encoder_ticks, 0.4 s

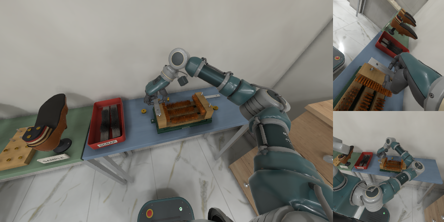R joints 80 35 -69 94 107 -77 -40, 510 -3 927, 0 0 -100, -12 99 0, 9, tips 18 30 106, 18 63 108, 6 45 63, -10 43 55, -22 42 51. Torso joints 580. Base. Camera 132 -12 1300, 66 -7 -75, -11 -99 0
2959,2450,1265,3115,3260,1169,1588,9,18,30,106,18,63,108,6,45,63,-10,43,55,-22,42,51,580,0,0,2048

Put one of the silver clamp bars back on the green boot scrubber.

2948,2458,1264,3113,3257,1169,1575,0,18,33,104,19,55,105,6,45,63,-10,44,55,-22,42,51,580,0,0,2048
